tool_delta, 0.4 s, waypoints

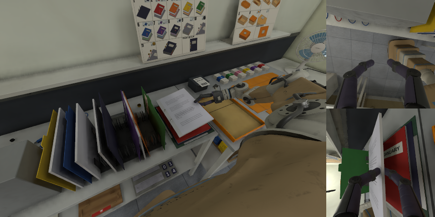R 200 501 535, -89 45 10, 46 88 14, 0, tips 0 -7 145, 0 10 147. L -508 258 -84, 0 100 0, 80 0 60, 30, tips 0 24 146, 0 -23 147. Base. Head -37 46. Camera 605, 0 72 69, 100 0 0

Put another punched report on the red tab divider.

R500509503498500499499t500519490i500466477 L500500500500500500501i500500500 B500500500 E501500
